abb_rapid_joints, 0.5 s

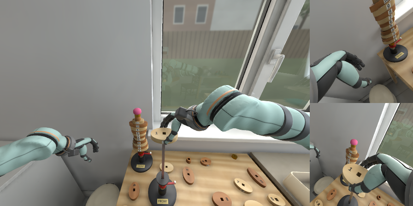R joints 92 59 -49 126 100 -87 119, 432 -12 384, -7 50 -86, 99 15 0, 54, tips 13 8 105, 17 74 105, 3 74 105. L joints 29 85 -16 126 89 -74 75, 461 300 224, 0 -21 -98, -100 -1 0, 34, tips 13 -16 104, 18 -63 105, 4 -63 105. Torso joints 232. Base. Head 3 18. Camera 163 6 628, 90 5 -43, 5 -100 -1
T_ROB_R: MoveAbsJ [91.7,58.5,-49.3,125.6,99.9,-86.7,118.6], vmax, fine, tool0;
T_ROB_R: g_MoveTo 53.7;
T_ROB_R: Set_thumb [12.8,7.7,104.7];
T_ROB_R: Set_index [17.3,74.2,105.2];
T_ROB_R: Set_middle [3.0,73.9,105.3];
T_ROB_L: MoveAbsJ [28.8,85.1,-15.5,125.9,88.9,-74.0,75.1], vmax, fine, tool0;
T_ROB_L: g_MoveTo 33.6;
T_ROB_L: Set_thumb [12.7,-16.3,104.5];
T_ROB_L: Set_index [17.8,-62.6,105.2];
T_ROB_L: Set_middle [3.7,-62.6,105.3];
Set_torso [231.7];
Set_base [0.0,0.0,0.0];
Set_head [3.0,17.7];

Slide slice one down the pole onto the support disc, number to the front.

T_ROB_R: MoveAbsJ [89.3,58.0,-50.3,127.2,96.3,-85.7,119.4], vmax, fine, tool0;
T_ROB_R: g_MoveTo 38.8;
T_ROB_R: Set_thumb [13.8,28.8,101.8];
T_ROB_R: Set_index [16.9,60.8,104.5];
T_ROB_R: Set_middle [3.4,65.5,104.3];
T_ROB_L: g_MoveTo 33.9;
T_ROB_L: Set_thumb [12.8,-16.1,104.5];
T_ROB_L: Set_index [17.8,-61.9,105.2];
Set_base [0.0,0.2,0.0];
Set_head [3.0,17.6];
